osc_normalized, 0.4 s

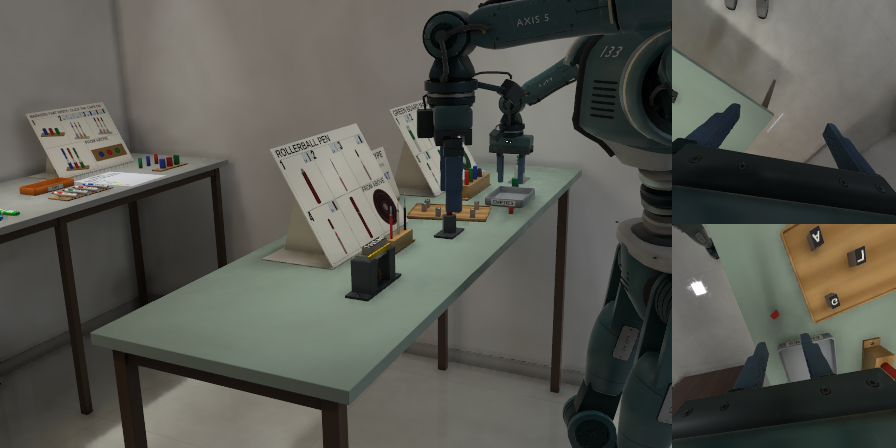R 184 -644 94, 0 0 -100, 91 -42 0, 44. L 419 407 306, 0 0 -100, 0 100 0, 110. Base. Camera 487 1412 543, 9 -96 -27, -100 -8 -4

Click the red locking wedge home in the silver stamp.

[-0.016, -0.031, -0.021, 0.005, -0.002, 0.011, 0.20, 0.000, 0.000, 0.000, 0.000, 0.000, 0.000, -1.00, 0.000, 0.000, 0.000]
